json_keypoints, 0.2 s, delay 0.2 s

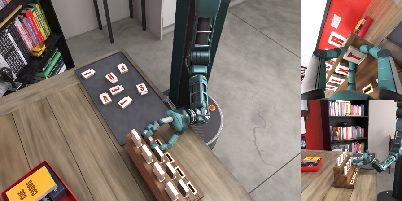R 533 -158 864, 64 -77 -5, -4 4 -100, 45, tips 0 -26 150, 29 17 152, -29 16 152. Base. Camera 920 -97 1587, -60 -9 -79, -13 99 -1
{"arm": {"points": [456.8, -65.8, 870.3, 534.4, -159.3, 896.6, 532.0, -156.9, 831.7], "thumb": [0.0, -26.1, 149.8], "index": [28.8, 16.7, 151.7], "middle": [-28.5, 16.5, 151.6]}, "base": [0.0, 0.0, 0.000]}

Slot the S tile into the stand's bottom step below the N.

{"arm": {"points": [456.7, -65.8, 872.5, 534.5, -159.5, 903.8, 531.8, -156.8, 829.1], "thumb": [0.0, -34.7, 151.2], "index": [31.2, 17.9, 152.4], "middle": [-32.7, 18.6, 152.1]}, "base": [0.1, 0.0, 0.000]}
